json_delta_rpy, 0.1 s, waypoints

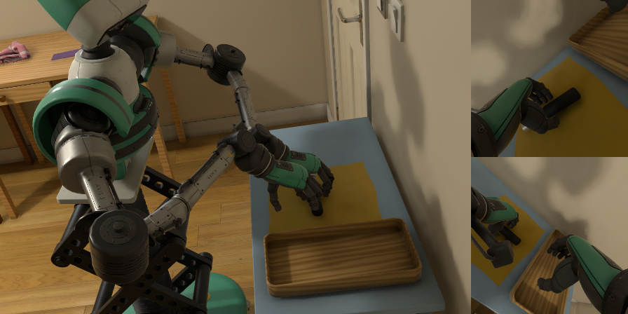R 443 -170 893, 0 1 -100, 98 18 0, 60, tips 15 10 124, 21 84 126, 4 85 125, -12 85 122, -28 87 109. L 492 -6 782, 14 -1 -99, -99 -1 -14, 41, tips 15 -19 124, 21 -75 126, 4 -75 125, -12 -76 122, -28 -78 110. Base. Camera 474 -1119 1673, -12 82 -55, 99 4 -16

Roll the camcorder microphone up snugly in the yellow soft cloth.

{"right": {"position": {"x": -5.1, "y": 13.2, "z": -15.4}, "rotation": {"roll": -0.5, "pitch": 0.4, "yaw": -0.3}, "grip": 0.63, "thumb": {"thumb_x": 0.1, "thumb_y": -0.3, "thumb_z": 0.0}, "index": {"index_x": 0.0, "index_y": 0.2, "index_z": 0.0}, "middle": {"middle_x": 0.0, "middle_y": 0.4, "middle_z": 0.2}, "ring": {"ring_x": 0.0, "ring_y": -0.2, "ring_z": 0.0}, "little": {"little_x": -0.4, "little_y": 0.0, "little_z": -0.3}}, "left": {"position": {"x": -1.2, "y": 1.7, "z": 19.6}, "grip": 0.60, "thumb": {"thumb_x": 0.0, "thumb_y": 9.0, "thumb_z": 0.0}, "index": {"index_x": 0.0, "index_y": -9.0, "index_z": 0.0}, "middle": {"middle_x": 0.0, "middle_y": -10.0, "middle_z": 0.0}, "ring": {"ring_x": 0.0, "ring_y": -9.0, "ring_z": 0.0}, "little": {"little_x": 1.0, "little_y": -7.0, "little_z": 0.0}}, "base": {"forward": 0.6, "left": 0.0, "turn_left": -0.1}}
